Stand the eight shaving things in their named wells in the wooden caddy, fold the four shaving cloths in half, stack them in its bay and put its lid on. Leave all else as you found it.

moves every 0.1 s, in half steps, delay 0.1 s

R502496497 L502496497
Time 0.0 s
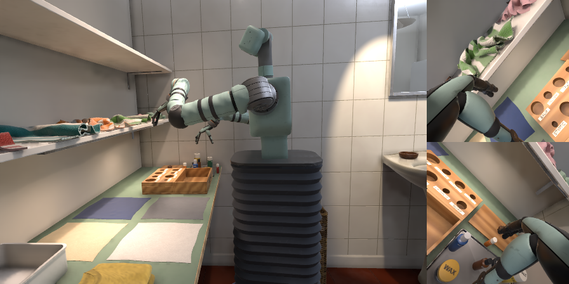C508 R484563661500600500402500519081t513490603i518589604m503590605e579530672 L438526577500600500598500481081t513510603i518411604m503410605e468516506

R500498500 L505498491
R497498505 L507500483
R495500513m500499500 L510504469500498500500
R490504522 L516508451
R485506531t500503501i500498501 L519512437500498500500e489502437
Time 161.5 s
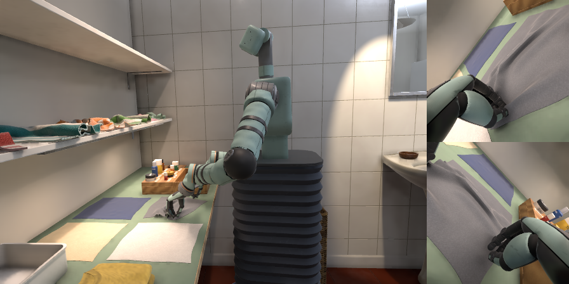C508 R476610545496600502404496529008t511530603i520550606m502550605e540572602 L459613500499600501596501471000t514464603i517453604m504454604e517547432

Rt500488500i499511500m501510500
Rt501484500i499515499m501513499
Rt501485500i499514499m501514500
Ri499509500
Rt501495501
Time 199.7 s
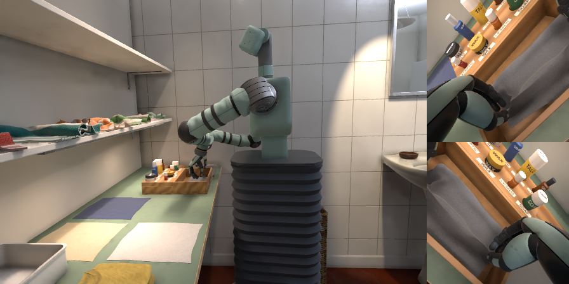C508 R482596630531595497405531509005t513532603i518548604m503551604e560561649 L478597584531595497595469491006t513468603i518450604m504448604e475531511

R506506497498500492500t501508497i500495498m500497499 L505504498499500490500t500500501i500503500m500504500
R506506497498500492500t500500501i500499501m500497501 L507504499499500493500t500498500i500502500m500501500
R506506497499500493500t500502500i500498500m500499500 L506508497499500493500t500494498i500504499m500503499
R505512498501500494500t501509497i499494498m500497499 L506514497501500494500t499502502i500501501m500502501
R504516497t500497501i500501500m500500501 L504518497t500494498i500504499m500503499
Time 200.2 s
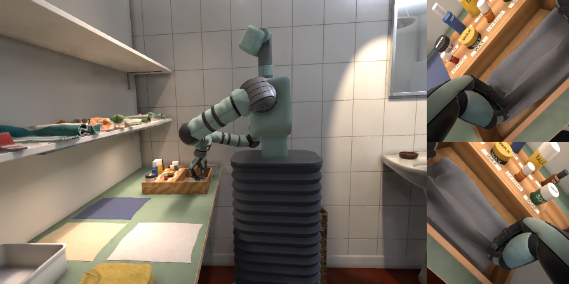C508 R484599630539592496408539508002t513534603i518547605m503549605e558561649 L480599585539592496592461492002t513466603i518453604m504450605e476533511

R502518497t501506497i500495498m500497499 L501518498t499505502i500498501m500500501
R501520498t499494502i501502501m500500501e502510488 L499518497500500500500i500499501m500501500
R498518499t500501500i500501500e498508487 L499518497m500500501
R494514499500500500500t500501500i500499500m500499500 L497516498
R494510499t500497501i500501501m500500501 L494510499
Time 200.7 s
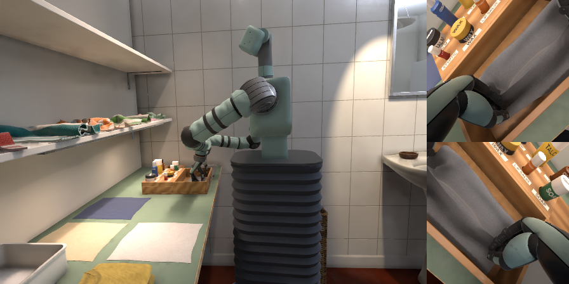C508 R484605630541591496409541508000t513534603i518546604m503548605e559562647 L480605584541591496591459492003t512468604i518452606m504453605e478536511

R497506498 L494508499
R497502496 L498504499
R499502497 L499500497
Rm500500499
L501498498
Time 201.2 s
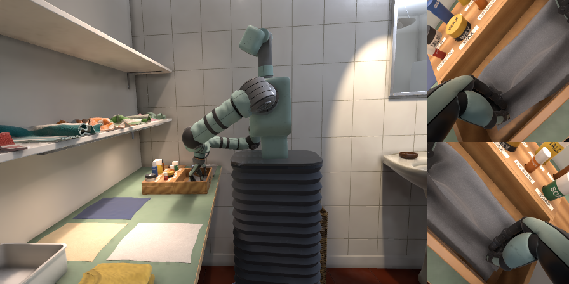C508 R482608630541591496409541508003t513532604i518547605m503548606e558563646 L478608585541591496591459492003t512468604i518453606m504453605e479537512

R501496498
hold
hold
R501498498 L501498498
R501500498 L501500498
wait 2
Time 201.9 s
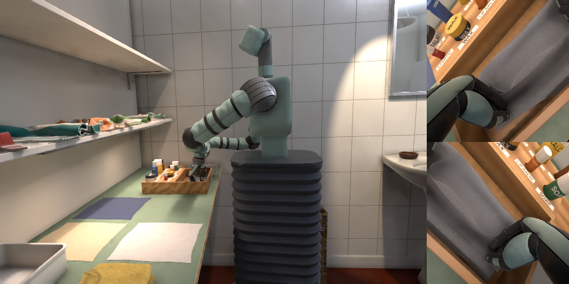C508 R482608630541591496409541508004t513531604i518547605m503548605e557563646 L478608585540591497591459492003t512468604i518453606m504453605e479537512

hold
R502498497 L502498497
R504498497 L504498497
R506498497 L505498498
R508496498 L506500497
R508498498 L506498497
R508498498 L506498497
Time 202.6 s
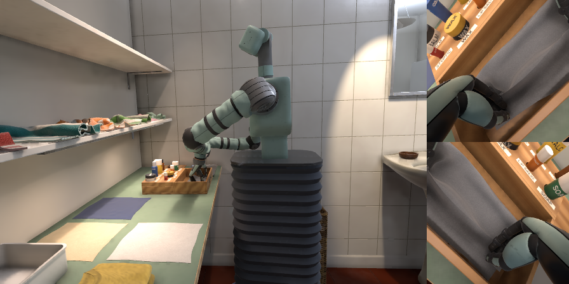C508 R483608630540591496409541508004t513531604i518547605m503548605e558563646 L479609585540591496591459492003t512468604i518453606m504453605e480538512

R508498498 L506500497
R508498498 L506500497
R509500496 L505498498
R508500498 L505498498
R508500498 L506498497
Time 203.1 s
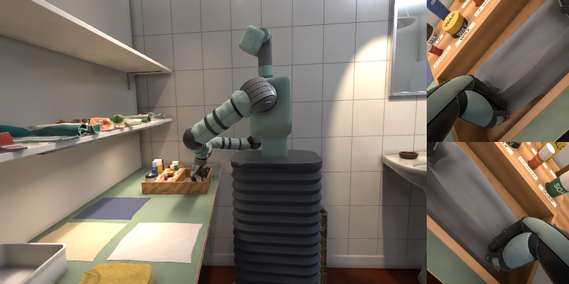C508 R485609629540591496409541508003t513531604i518547605m503548605e561563646 L480609585540591497591459492003t512468604i518453606m504453605e480538512

L506498497
R505500498 L504500497
hold
hold
Rm500500501
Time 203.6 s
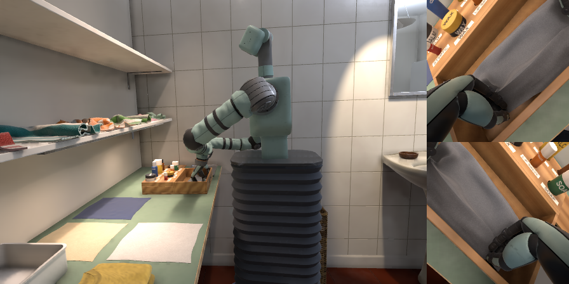C508 R486609630540591496409541508003t513531604i518547605m503548605e562563646 L481609584540591497591459492003t512468604i518453606m504453605e480539512

hold
R501496498 L503496499
R501492498 L501490498
R501484498 L501484498
R499472497 L499472497
R497460498t500497500i500503500m500502500 L497460498t500503501i500497500m500497500
R492452498501500507500 L495454497501500507500
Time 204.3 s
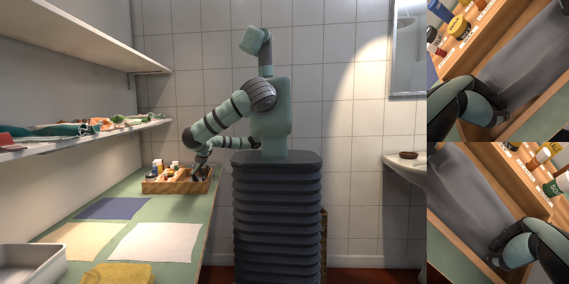C508 R486605630540591496409541508004t513531604i518547605m503548606e561563647 L481605584540591497591460492003t512469604i518453606m504453605e479537511

R489452496501500514500 L491454495501500514500t500503500
R489458496502500517500t500496500i500504500m500504500 L488460493500500516500t501505500i500496500m500496500
R488464498501500519500t500497500i500502500m500503500 L488464493501500519500t501501500i500499500m500499500
R486466497501500519500t500493500i500506500m500507500 L486466492503500520500t500506500i500494500m500494500
R486466497503500520500t500498500i500502500m500502500 L486468492503500520500t500502500i500498500m500498500
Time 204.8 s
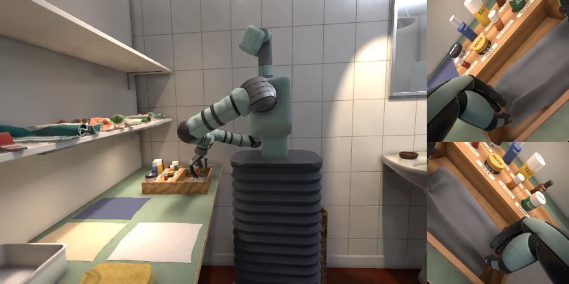C508 R482594629527596497404527509013t513527604i518552605m503552606e562561649 L477594583526596498596473491012t513473605i518449606m504448605e475531510

R486468497503500520500t500493500i500507500m500507500 L486468492502500522500t500507500i500493500m500493500
R486468497502500522500t500498500i500502500m500502500 L486468492502500522500t500501500i500499500m500499500
R486470497503500520500t500493500i500507500m500507500 L488470493501500519500t500506500i500494500m500494500
R489472496502500517500t500498500i500502500m500501500 L490472494500500516500t500501500i500499500m500499500
R491476495501500514500t500493500i500507500m500506500 L492478493501500514500t500507500i500494500m500494500
